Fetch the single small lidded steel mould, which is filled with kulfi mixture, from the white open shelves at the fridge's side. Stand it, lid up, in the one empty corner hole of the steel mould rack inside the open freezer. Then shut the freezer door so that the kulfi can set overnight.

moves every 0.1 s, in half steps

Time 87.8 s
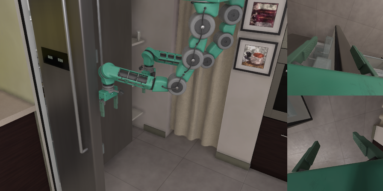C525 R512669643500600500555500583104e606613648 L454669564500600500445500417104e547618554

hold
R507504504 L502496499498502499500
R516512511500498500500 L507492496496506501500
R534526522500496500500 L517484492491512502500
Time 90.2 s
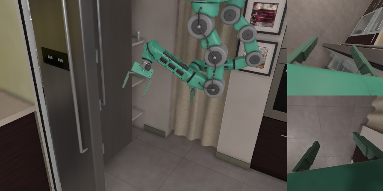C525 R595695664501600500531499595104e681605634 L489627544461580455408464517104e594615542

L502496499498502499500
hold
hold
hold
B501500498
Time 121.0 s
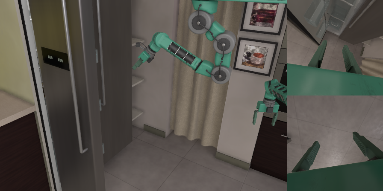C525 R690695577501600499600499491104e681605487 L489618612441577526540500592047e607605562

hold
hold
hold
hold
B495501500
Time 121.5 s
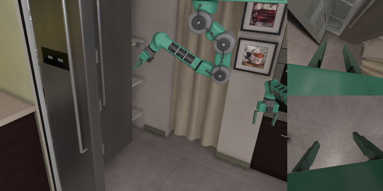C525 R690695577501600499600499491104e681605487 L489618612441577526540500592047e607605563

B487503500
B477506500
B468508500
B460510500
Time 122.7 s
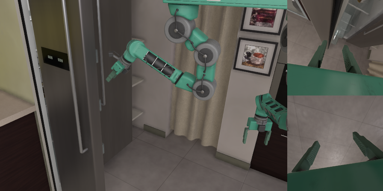C525 R655695524501600499600499491104e646605435 L454618560441577526541500591047e572605511

B440514500
B444513499
B451512499
B458510500
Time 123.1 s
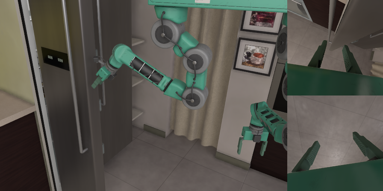C525 R641695503501600499600499491104e631605413 L440618539442577526541500591047e558605489

B465508500
B473507500
B482505500
B492502500
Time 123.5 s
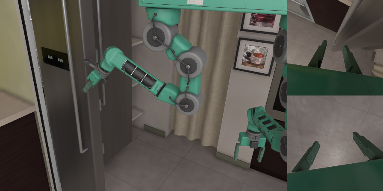C525 R633695492501600499600499491104e624605403 L432618529442577526541500591047e550605479

hold
hold
hold
hold
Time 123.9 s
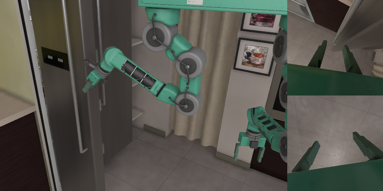C525 R633695493501600499600499491104e624605403 L432618529442577526541500591047e550605479

hold
L493492499502498504500
L484482499503494510500
L472470498506490517500
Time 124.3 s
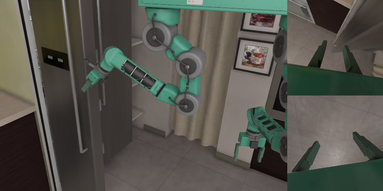C525 R633695492501600499600499491104e624605403 L431616529439575526539500592047e550605478

L465460497510488524500
L456452497509484529500
L452448497509484531500
L447452501509486531500
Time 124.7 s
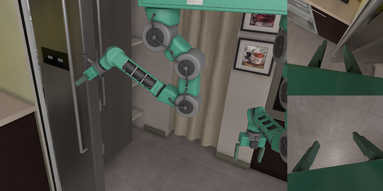C525 R633695492501600499600499491104e624605403 L422606528423559523529501596047e550606477

L443462506509488529500
L433474513508492525500
L426482518506496522500
L439490516503500516500
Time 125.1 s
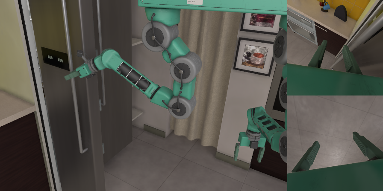C525 R633695492501600499600499491104e624605403 L408600530412543521523500597047e542611481

L457494512503500512500
L478500506501500506500
hold
hold
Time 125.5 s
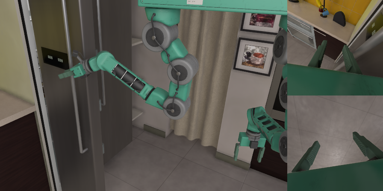C525 R633695492501600499600499491104e624605403 L402600532410538521523500597047e539612483

hold
L508500512
L516500528501502502500
L529498550501504502500
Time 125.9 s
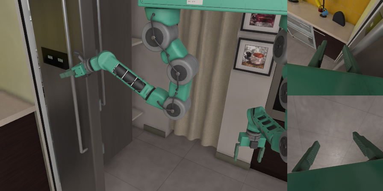C525 R633695492501600499600499491104e624605403 L404600535410537522523500597047e539612481

L540498565500506500500
L551492582502508499504
L550488594502510499500
L545480594500510500500
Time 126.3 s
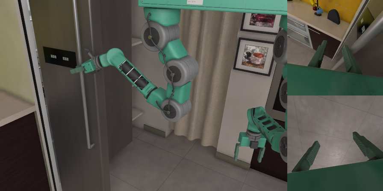C525 R633695492501600499600499491104e624605403 L413598550411537526528500596047e536612477

L544480592500508500500
L536476593502508499500
L527472598502508499500
L519472600500508500500
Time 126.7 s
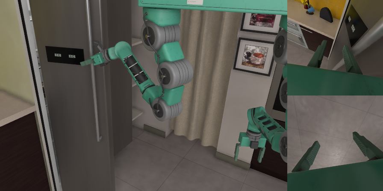C525 R634695492501600499600499491104e624605403 L422595569413537532534500594048e526614481

L515474599500508500500
L514480598502508499500
L509478598502508499500
L501478599501508502500
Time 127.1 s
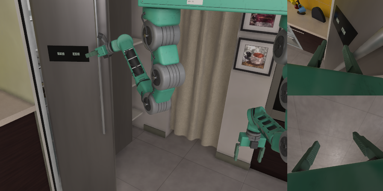C525 R633695492501600499600499491104e624605403 L425590590415537536539500592049e517614495

L495478600502508504500
L488480599503508505500
L484478599503508507500
L480480596503508507500
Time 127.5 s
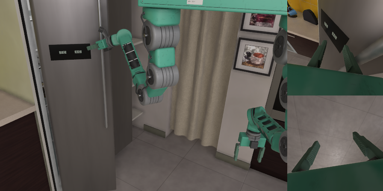C525 R633695492501600499600499491104e624605403 L422585611415533541544500590048e510611511

L477480595505508506500
L470480594505508506500
L467480592503508507500
L467482583503508507500
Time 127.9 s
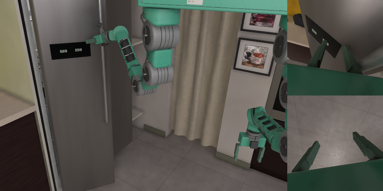C525 R633695492501600499600499491104e624605403 L416581632416528547549500587049e504606525

L469484573505508506500
L469482568505508506500
L468484567503506507500
L467486565503506505500
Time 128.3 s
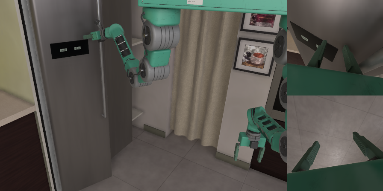C525 R633695492501600499600499491104e624605403 L410577647417523551553500585049e498600535

L468484562504508505500
L466486559505508506500
L466494554503506505500
L468494549502506504500
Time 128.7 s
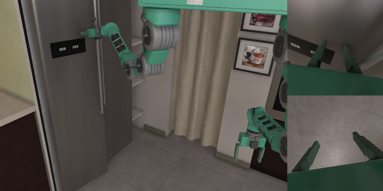C525 R633695492501600499600499491104e624605403 L403574660419518556557500582048e493592543

L470496543
L473502540500504500500
L474502537500506500500
L478502528
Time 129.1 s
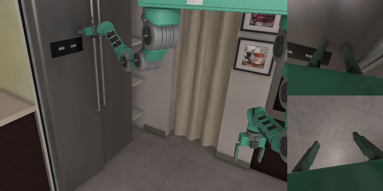C525 R633695492501600499600499491104e624605403 L397574669421517559560500580048e489585550

L484500521
L486502518500502500500
L485500516
L486500513500502500500
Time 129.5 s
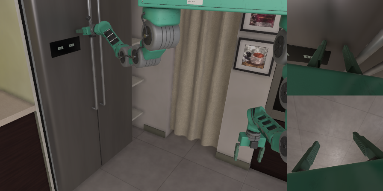C525 R633695492501600499600499491104e624605403 L393574673422517560561500580049e486580553

L488498512
L492500511500502500500
hold
hold
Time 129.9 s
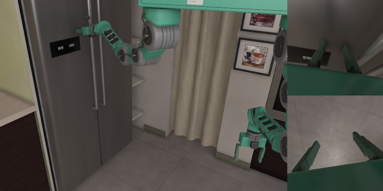C525 R634695492501600499600499491104e624605403 L393574673421517559560500580048e486578553

hold
L503498501
L514494493
L533492477
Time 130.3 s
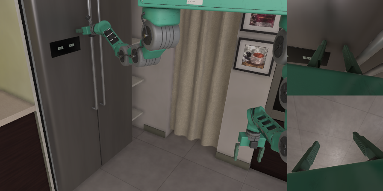C525 R633695493501600499600499491104e624605403 L394573673422517560561500580049e487580553

L550494465
L556492460
L557486457500500500526
L564484453
